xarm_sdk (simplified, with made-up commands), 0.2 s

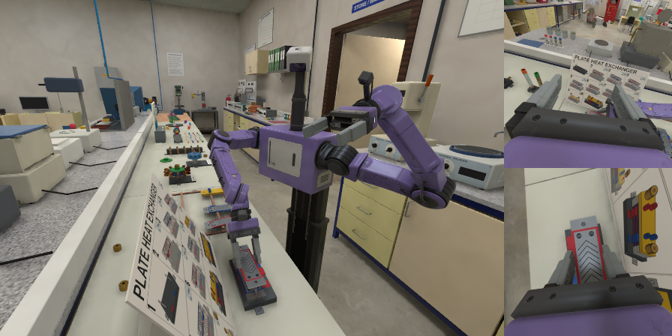R 527 232 1017, 22 55 -81, 93 -37 0, 51. L 428 371 1411, 93 -18 -31, -20 -98 -4, 94. Base. Camera 887 649 1505, -62 -71 -33, -76 66 2
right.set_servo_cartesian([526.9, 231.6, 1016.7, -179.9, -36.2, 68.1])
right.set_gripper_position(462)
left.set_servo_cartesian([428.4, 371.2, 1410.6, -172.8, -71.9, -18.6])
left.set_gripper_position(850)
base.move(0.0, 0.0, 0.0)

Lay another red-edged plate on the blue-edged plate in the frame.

right.set_servo_cartesian([526.9, 231.9, 1004.8, -179.9, -36.2, 68.0])
right.set_gripper_position(374)
